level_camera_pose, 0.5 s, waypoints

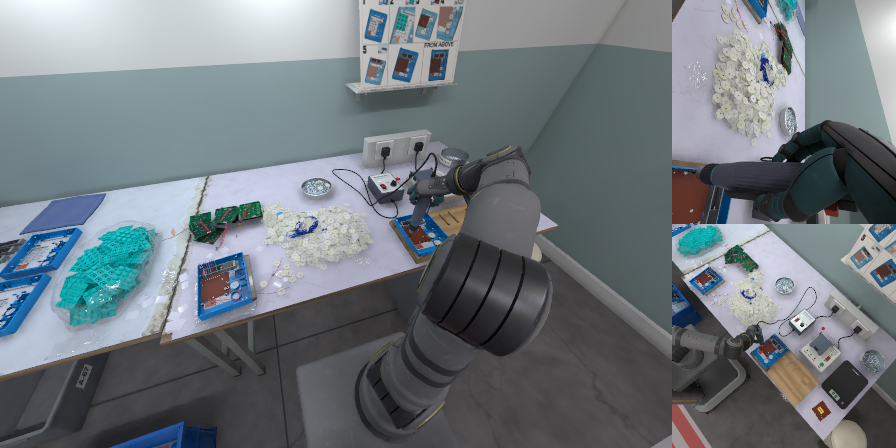R 236 389 473, 16 89 43, -92 -2 39, 32, tips 13 14 105, 20 58 105, 5 59 105. Base. Head -17 45. Camera 573, 0 71 71, 100 0 0
R559597368516589543408498539032t500500500i500500500m500500500 B500500500 E500500

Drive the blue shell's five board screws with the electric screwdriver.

R559596368516589543408498539016t500514498i499493498m500494498
